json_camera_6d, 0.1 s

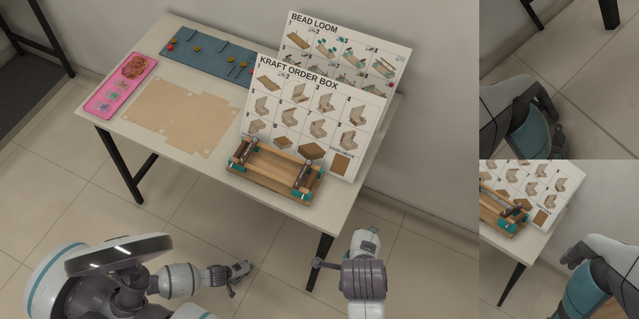R 293 261 1132, 3 53 85, 47 -76 45, 119, tips 21 -14 152, 30 130 154, 6 130 155. L 12 558 2091, 5 53 85, -74 59 -33, 12, tips 24 -35 133, 26 -81 135, 9 -55 93. Base. Camera 2068, -5 -53 -85
{"right": {"position": [0.293, 0.261, 1.132], "rotation": [-0.882, -0.384, 0.272, 0.470, -0.759, 0.451], "gripper": 0.119, "thumb": [0.021, -0.014, 0.152], "index": [0.030, 0.130, 0.154], "middle": [0.006, 0.130, 0.155]}, "left": {"position": [0.012, 0.558, 2.091], "rotation": [0.673, 0.610, -0.418, -0.738, 0.589, -0.329], "gripper": 0.012, "thumb": [0.024, -0.035, 0.133], "index": [0.026, -0.081, 0.135], "middle": [0.009, -0.055, 0.093]}, "base": [0.000, 0.000, 0.000]}

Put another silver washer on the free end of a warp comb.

{"right": {"position": [0.293, 0.261, 1.132], "rotation": [-0.882, -0.384, 0.272, 0.470, -0.759, 0.451], "gripper": 0.119, "thumb": [0.021, -0.014, 0.152], "index": [0.030, 0.130, 0.154], "middle": [0.006, 0.130, 0.155]}, "left": {"position": [0.012, 0.557, 2.092], "rotation": [0.674, 0.610, -0.418, -0.738, 0.589, -0.330], "gripper": 0.005, "thumb": [0.024, -0.040, 0.133], "index": [0.026, -0.076, 0.136], "middle": [0.009, -0.055, 0.093]}, "base": [0.000, 0.000, 0.000]}
